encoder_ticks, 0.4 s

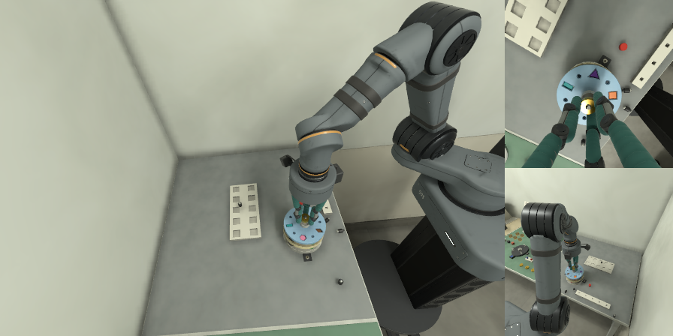R joints 41 -61 19 113 -16 57 -160, 485 4 113, 0 0 -100, -27 -96 0, 24. Torso joints 748. Base. Camera 597 338 711, 3 -67 -74, -100 5 -9
2516,1357,2261,3328,1871,2694,230,24,748,0,0,2048

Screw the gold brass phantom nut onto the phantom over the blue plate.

2516,1355,2269,3333,1875,2678,236,16,748,0,0,2048
